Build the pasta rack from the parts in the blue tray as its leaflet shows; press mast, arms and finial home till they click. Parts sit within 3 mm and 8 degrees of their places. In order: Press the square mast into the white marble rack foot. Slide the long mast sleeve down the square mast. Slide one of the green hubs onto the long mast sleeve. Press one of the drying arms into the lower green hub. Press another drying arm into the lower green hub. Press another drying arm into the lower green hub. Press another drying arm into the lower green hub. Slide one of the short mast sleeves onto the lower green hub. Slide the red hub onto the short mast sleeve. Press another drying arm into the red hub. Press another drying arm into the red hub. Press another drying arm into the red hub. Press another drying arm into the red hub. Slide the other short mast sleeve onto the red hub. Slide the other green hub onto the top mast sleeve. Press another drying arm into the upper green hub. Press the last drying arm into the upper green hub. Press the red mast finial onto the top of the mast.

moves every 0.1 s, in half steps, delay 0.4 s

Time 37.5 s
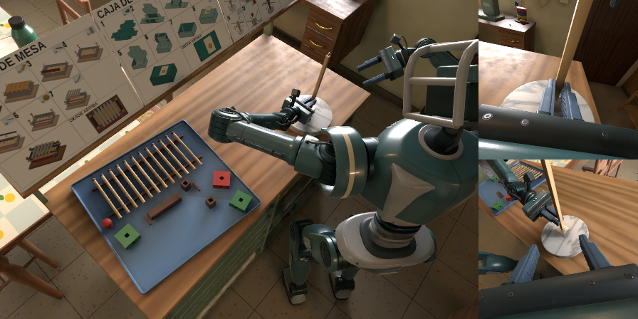C557 R624718486418557493492500600067e726706446 L586748485565525572574502433011e503692406

hold
L511508488496504499500
L508508489496502499500
L505506493496498499500
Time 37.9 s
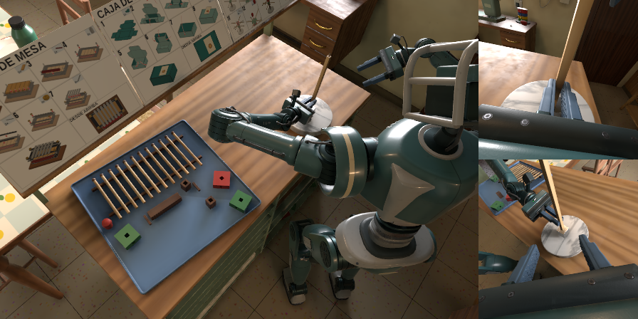C557 R624718487418557493492500600067e726706446 L586748485564525573574503433011e503692406

L503502496496494499500
L500500500496492499500
L500502502496492499500
L498506502498494500500
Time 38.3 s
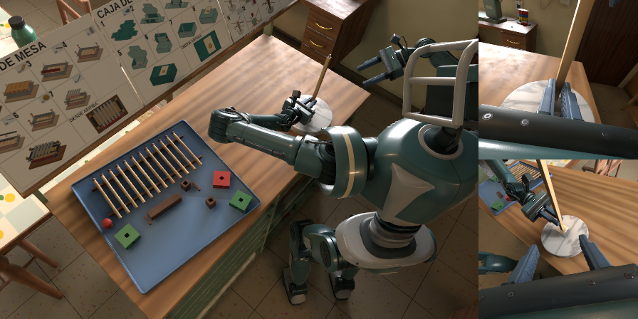C557 R624718487418557493492500600067e726706446 L586748484564524573575503434011e503692405

L498506502
hold
L498508502498498502500
hold
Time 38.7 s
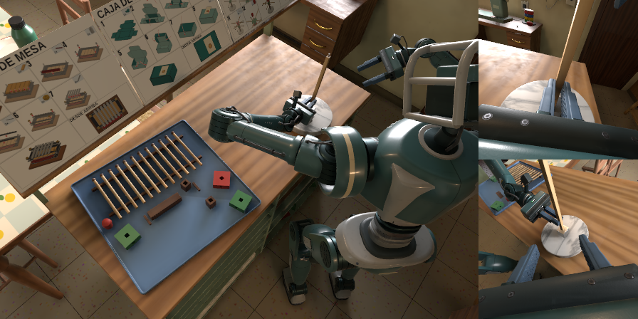C557 R624718487418557493492500600067e726706446 L586748485560525576578502437011e504692406

L496508509
hold
L497506505
hold
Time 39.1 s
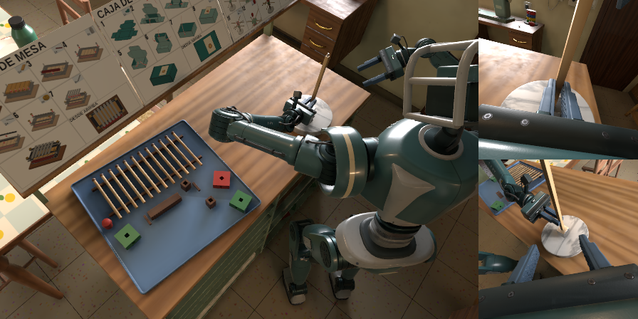C557 R624718486418557493492500600067e726706446 L586748485559525577579502439011e504692406

L499506506
hold
L497506504
L498506502
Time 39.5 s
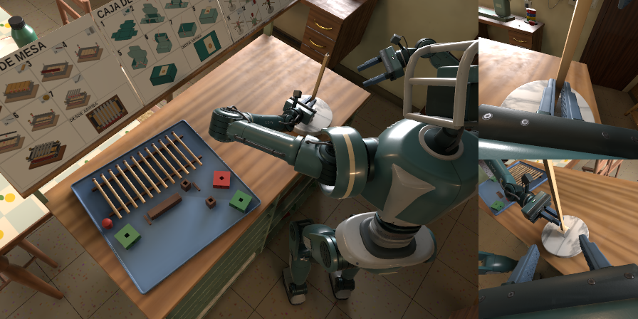C557 R624718486418557493492500600067e726706446 L586748485559525577579501439011e504692406

hold
L498506500
L496506499
L495508497
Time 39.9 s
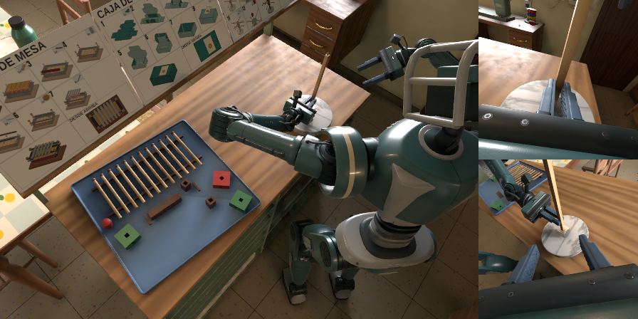C557 R624718486418557493492500600067e726706446 L586748485559525577579501439011e504692406

L493508496
hold
L490508498
L488508500
L486508499
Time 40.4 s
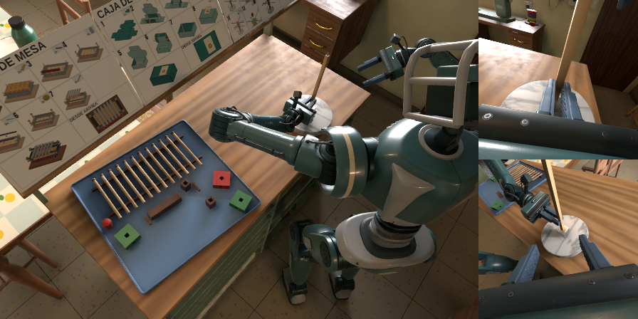C557 R625718487418557493492500600067e726706446 L586748485559524577579502439011e504692406

L486510499
L487510504
hold
L487510504499498504500
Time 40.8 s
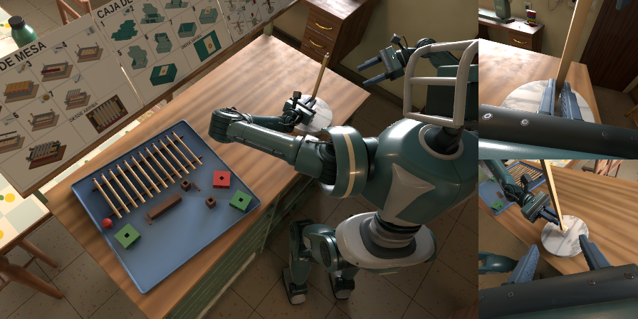C557 R625718487418557493492500600067e726706446 L585748485559524577579501439011e504693406

hold
L487508505
L486510507
hold
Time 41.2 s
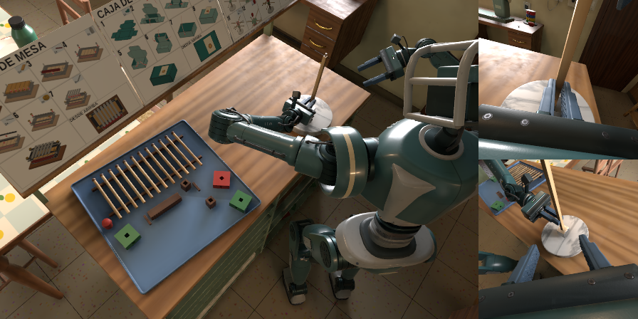C557 R625718486418557493492500600067e726706446 L585748485560524577579501438011e503693405

L488508508
L491508506499498504500
L493508505499502504500
L496508501501504504500
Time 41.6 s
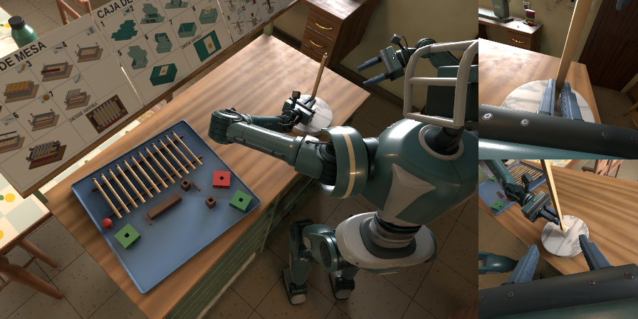C557 R625718486418557493492500600067e726706446 L585748485560524576578501438011e503693405

L496508499501506504500
L498508498500506502500
L498508498498506502500
hold
